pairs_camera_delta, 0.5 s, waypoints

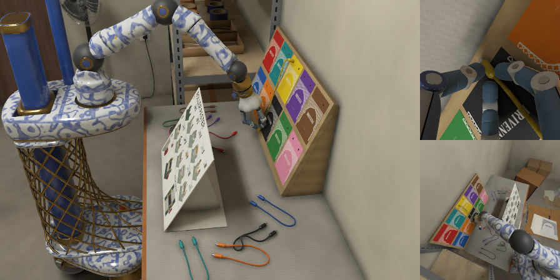R 192 -62 1655, 38 73 56, 92 -38 -12, 13, tips 0 -15 147, 12 7 147, -12 7 147. Base. Camera 963, -1 -82 -57

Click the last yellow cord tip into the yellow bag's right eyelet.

position x=-2 y=+7 z=+5 rotation rx=+0.1 ry=+0.0 rz=+0.0 grip=-1 thumb thumb_x=+0 thumb_y=+0 thumb_z=+0 index index_x=+0 index_y=+0 index_z=+0 middle middle_x=-1 middle_y=+0 middle_z=+0 | base forward=+0 left=+1 turn_left=+0.0
